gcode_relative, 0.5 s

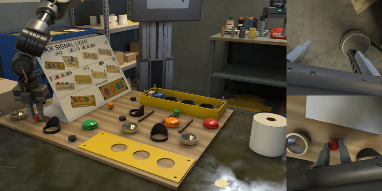R 497 -600 38, -15 5 -99, 30 95 0, 22. L 321 462 284, 0 0 -100, 0 -100 0, 110. Base. Camera 1487 -401 458, -92 19 -34, 20 98 0

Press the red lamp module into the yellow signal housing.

T1 G91 G1 X32.1 Y36.9 Z46.0 A0.0 B0.4 C-3.3 S12.4
